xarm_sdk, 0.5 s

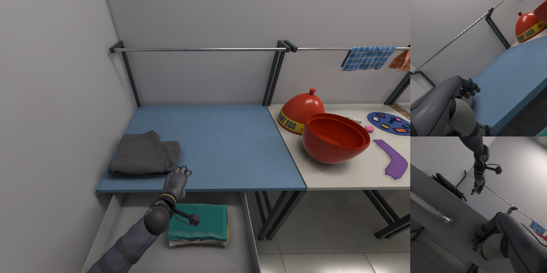R 210 -40 694, 75 15 -64, 63 12 77, 0, tips 15 42 124, 21 52 125, 4 50 125, -12 51 122, -28 53 109. L 523 77 872, 52 -12 -85, -83 19 -53, 74, tips 15 -2 125, 21 -92 126, 4 -91 125, -13 -92 122, -27 -93 108. Base. Head 0 42. Camera 134 0 1479, 74 0 -67, 0 -100 0
right.set_servo_cartesian([210.1, -39.5, 693.6, 129.9, -0.1, 101.3])
right.set_gripper_position(0)
right.move_thumb(15.0, 42.2, 124.0)
right.move_index(20.9, 52.2, 125.4)
right.move_middle(3.8, 49.9, 124.7)
right.move_ring(-12.3, 50.7, 121.9)
right.move_little(-27.7, 52.9, 109.4)
left.set_servo_cartesian([523.5, 76.8, 871.6, -148.0, 0.2, -103.1])
left.set_gripper_position(657)
left.move_thumb(14.8, -2.1, 124.7)
left.move_index(21.5, -91.5, 125.6)
left.move_middle(3.6, -91.1, 125.2)
left.move_ring(-12.7, -92.0, 121.7)
left.move_little(-27.4, -93.4, 107.7)
base.move(0.0, 0.0, 0.0)
head.move(0.0, 42.1)

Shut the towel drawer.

right.set_servo_cartesian([214.1, -40.2, 688.0, 130.2, -0.1, 101.2])
right.move_thumb(14.8, 45.5, 123.1)
right.move_index(20.7, 49.8, 124.7)
right.move_middle(3.5, 49.4, 124.4)
right.move_ring(-12.3, 51.4, 121.8)
right.move_little(-27.6, 53.6, 109.3)
left.set_servo_cartesian([523.2, 76.8, 871.8, -148.0, 0.2, -103.1])
left.set_gripper_position(659)
left.move_thumb(14.9, -2.8, 124.6)
left.move_index(21.4, -91.3, 125.6)
left.move_middle(3.7, -90.5, 125.2)
left.move_ring(-12.6, -91.8, 121.7)
left.move_little(-27.3, -92.5, 108.4)
base.move(-0.1, 0.0, 0.0)
